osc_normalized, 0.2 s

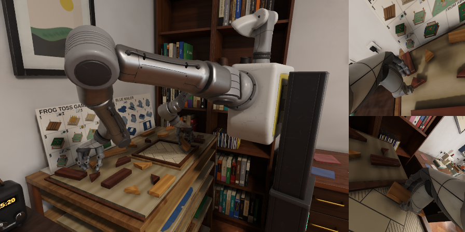R 440 -27 65, -2 -3 -100, -51 -86 4, 39, tips 14 23 134, 26 78 135, 7 78 135, -11 46 60. L 538 479 71, 2 2 -100, -86 -50 -3, 35, tips 14 -25 134, 26 -76 135, 7 -77 135, -11 -44 71. Base. Camera -177 790 449, 63 -74 -22, -76 -65 1

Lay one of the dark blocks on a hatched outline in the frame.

[-0.001, 0.002, -0.082, 0.000, 0.000, 0.000, 0.54, 0.000, 0.000, 0.000, 0.000, 0.000, 0.000, 0.000, 0.000, 0.000, 0.000, 0.000, 0.000, 0.019, -0.029, -0.100, 0.000, 0.000, 0.000, 0.32, 0.000, 0.000, 0.000, 0.000, 0.000, 0.000, 0.000, 0.000, 0.000, 0.000, 0.000, 0.000, 0.000, 0.000, 0.000]
